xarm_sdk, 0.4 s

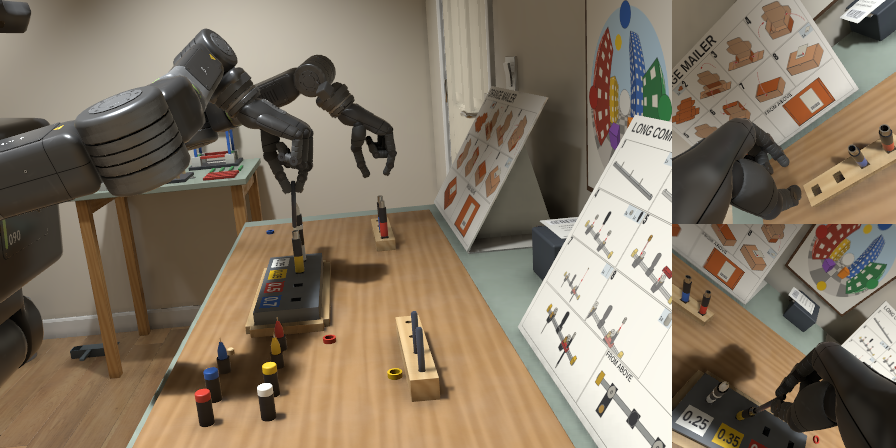R 498 36 184, -1 0 -100, 100 0 -1, 0, tips 15 39 125, 16 56 126, 6 44 67, -10 42 59, -21 40 54. L 644 356 139, 0 0 -100, -100 0 0, 13, tips 15 -27 125, 15 -67 125, 6 -43 74, -10 -40 66, -21 -39 60. Base. Camera 581 -996 371, -2 97 -24, 100 0 -10
right.set_servo_cartesian([498.1, 35.7, 184.4, -179.7, 0.0, 90.2])
right.set_gripper_position(0)
right.move_thumb(15.1, 38.8, 124.6)
right.move_index(15.9, 56.5, 126.2)
right.move_middle(6.4, 43.8, 66.7)
right.move_ring(-10.2, 41.5, 59.1)
right.move_little(-21.4, 40.5, 53.9)
left.set_servo_cartesian([643.6, 355.6, 139.0, 179.8, -0.1, -90.2])
left.set_gripper_position(117)
left.move_thumb(15.2, -26.8, 124.8)
left.move_index(15.2, -67.0, 125.4)
left.move_middle(6.2, -43.2, 73.7)
left.move_ring(-9.8, -40.1, 66.0)
left.move_little(-21.5, -38.6, 59.8)
base.move(0.0, 0.0, 0.0)

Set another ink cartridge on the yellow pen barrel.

right.set_servo_cartesian([494.8, 34.1, 182.6, -182.1, -1.3, 90.2])
right.move_thumb(16.4, 46.7, 122.1)
right.move_index(17.1, 48.4, 123.7)
right.move_middle(6.4, 43.7, 66.5)
right.move_ring(-10.5, 41.8, 58.7)
right.move_little(-20.9, 40.4, 53.8)
left.set_servo_cartesian([643.7, 355.6, 139.0, 179.8, 0.0, -90.2])
left.set_gripper_position(113)
left.move_thumb(15.3, -26.9, 124.8)
left.move_index(15.1, -66.7, 125.3)
left.move_middle(6.6, -43.6, 73.2)
left.move_ring(-9.9, -40.1, 65.8)
left.move_little(-21.2, -38.8, 59.1)
base.move(0.0, 0.1, 0.0)
